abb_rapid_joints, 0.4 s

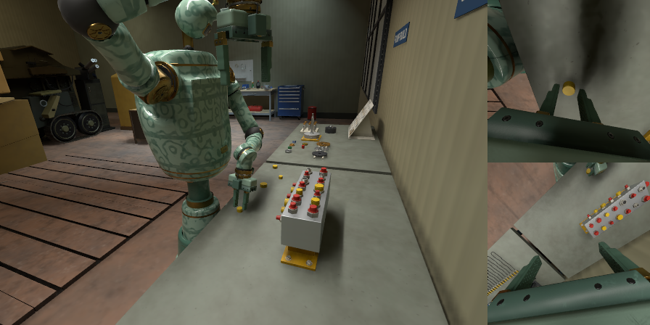R joints 142 59 -114 103 -110 131 -161, 382 -333 1383, 0 0 -100, 42 91 0, 110. L joints 28 11 -79 100 64 -99 5, 224 -51 887, -7 -21 -98, 97 -26 -1, 35. Torso joints 494. Base. Camera 588 -859 1395, -36 87 -34, 93 37 -4
T_ROB_R: MoveAbsJ [141.8,59.2,-114.2,102.6,-109.7,131.0,-161.2], vmax, fine, tool0;
T_ROB_R: g_MoveTo 110.0;
T_ROB_L: MoveAbsJ [27.9,11.3,-79.3,99.9,64.0,-99.2,5.3], vmax, fine, tool0;
T_ROB_L: g_MoveTo 35.4;
Set_torso [494.4];
Set_base [0.0,0.0,0.0];

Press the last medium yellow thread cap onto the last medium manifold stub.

T_ROB_L: MoveAbsJ [27.5,11.2,-79.5,98.6,62.8,-97.4,4.1], vmax, fine, tool0;
Set_base [0.1,-0.1,0.0];
